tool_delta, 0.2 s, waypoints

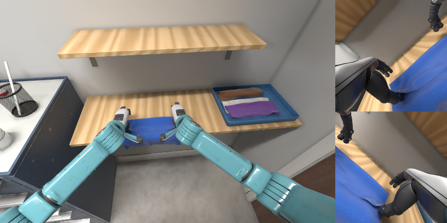R 35 533 442, -4 92 38, -10 -38 92, 69, tips 15 7 125, 21 91 126, 4 91 126. L -177 534 420, -4 92 38, 10 38 -92, 66, tips 15 -9 125, 21 -92 126, 4 -88 126. Base. Camera 563, 0 74 68, 100 0 0

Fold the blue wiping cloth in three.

R499490496501500500521t500482497i500502499m500502499 L500510495499500500524t500520496i500499500m500495499 B500500500
